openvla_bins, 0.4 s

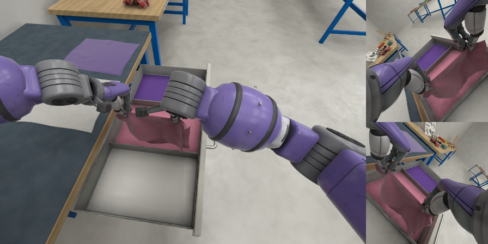R -25 -15 513, 0 59 81, -11 -81 58, 0, tips 14 39 125, 22 50 126, 4 50 125, -13 47 122. L -180 -32 526, -1 59 81, -37 75 -55, 0, tips 15 -39 125, 22 -51 126, 5 -50 125, -13 -47 122. Base. Head 6 54. Camera 1278, 0 -58 -81

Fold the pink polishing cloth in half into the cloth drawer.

129 129 145 128 128 128 0 128 128 128 128 128 128 128 128 128 128 128 128 128 129 145 128 128 128 1 128 128 128 128 128 128 128 128 128 128 128 128 128 128 128 128 128
